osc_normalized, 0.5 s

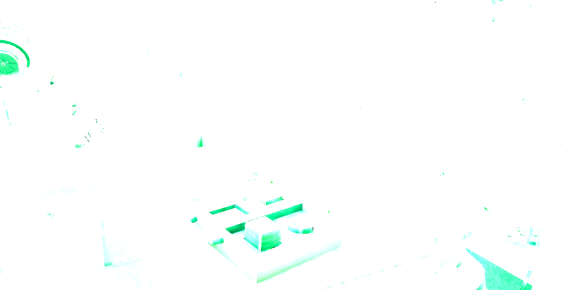R 642 -387 57, 52 -32 -80, 52 85 0, 32, tips 15 14 124, 15 77 125, 7 44 67, -10 40 59, -21 39 54. Base. Camera -953 -407 495, 92 -24 -31, -25 -97 2

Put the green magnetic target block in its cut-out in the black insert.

[-0.646, 0.204, 0.262, 0.000, 0.000, 0.000, 0.65, 0.000, 0.000, 0.000, 0.000, 0.000, 0.000, 0.000, 0.007, -0.014, -0.005, 0.005, -0.011, 0.000, 0.006, -0.006, 0.000, 0.000, 0.000]
